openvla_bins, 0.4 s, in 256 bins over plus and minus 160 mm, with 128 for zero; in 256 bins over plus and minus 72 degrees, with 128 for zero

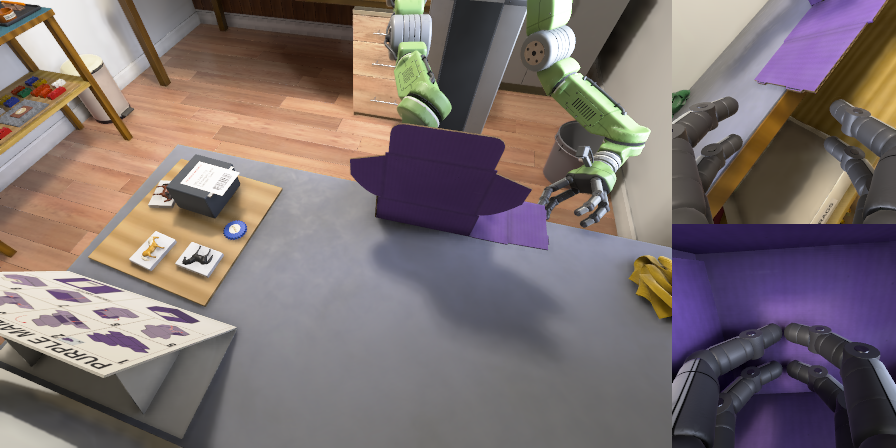R 169 -57 815, 4 60 80, 95 23 -22, 1, tips 18 -9 144, 18 8 144, -18 10 144, -18 -10 144. L 529 -25 793, -69 72 -13, -36 -18 92, 76, tips 18 46 146, 18 -46 146, -18 -46 146, -18 46 147. Base. Camera 645, -4 -59 -81

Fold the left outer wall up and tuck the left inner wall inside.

128 128 128 128 128 128 24 128 128 128 128 128 128 128 128 128 128 128 128 109 138 113 124 124 127 153 128 128 128 128 128 128 128 128 128 128 128 128 128 128 128
